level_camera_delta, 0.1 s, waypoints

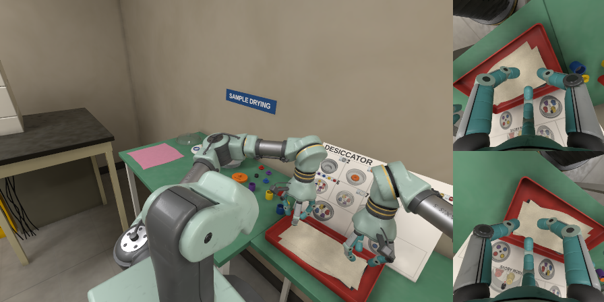R 378 501 414, 0 100 0, -65 0 76, 35, tips 0 -26 147, 22 13 147, -22 13 147. L 239 502 558, 0 100 0, -65 0 76, 34, tips 0 25 147, 22 -13 146, -22 -13 147. Base. Camera 616, 1 44 90, 100 -3 0

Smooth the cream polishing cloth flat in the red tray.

R500500500501500500501t500498500i501501500m498501500 L500500500500500500501t500502500i501499501m498499500 B499501500
